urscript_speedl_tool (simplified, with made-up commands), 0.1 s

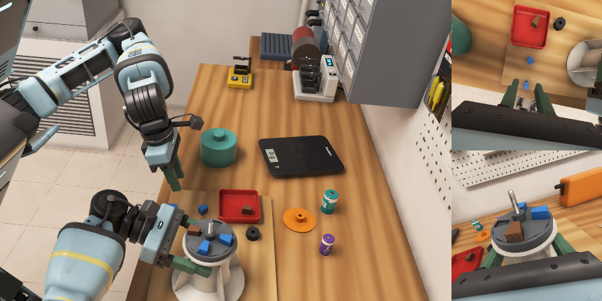R 3 628 490, 95 26 -18, -19 1 -98, 79. L -78 622 686, 28 96 -2, -7 0 -100, 33. Base. Camera 729, 3 61 79, 100 -5 0

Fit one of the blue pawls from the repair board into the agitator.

right: speedl(in_tool([0.000, 0.000, 0.000, 0.00, 0.00, 0.00]), a=5)
right: rq_move(92)
left: speedl(in_tool([-0.098, 0.013, 0.068, 0.05, -0.21, -0.24]), a=5)
left: rq_move(178)
set_base([0.000, 0.000, 0.00])
